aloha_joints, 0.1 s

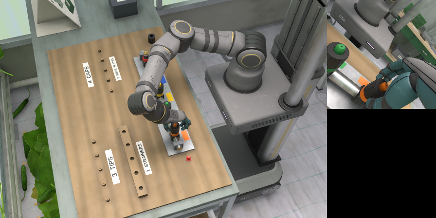R joints 25 75 90 81 -41 108 -111, 393 166 92, -1 0 -100, -99 10 1, 36, tips 12 15 105, 20 63 105, 5 64 105. Torso joints 511. Base. Camera 625 767 1135, -17 -54 -82, -95 30 0
[0.434, 1.317, 1.575, 1.418, -0.715, 1.886, -1.937, 0.44, 0.012, 0.015, 0.105, 0.020, 0.063, 0.105, 0.005, 0.064, 0.105, 0.511, 0.000, 0.000, 0.000]

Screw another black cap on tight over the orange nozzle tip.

[0.426, 1.306, 1.569, 1.416, -0.718, 1.892, -1.956, 0.44, 0.012, 0.015, 0.105, 0.020, 0.063, 0.105, 0.005, 0.064, 0.105, 0.511, 0.000, 0.000, 0.000]
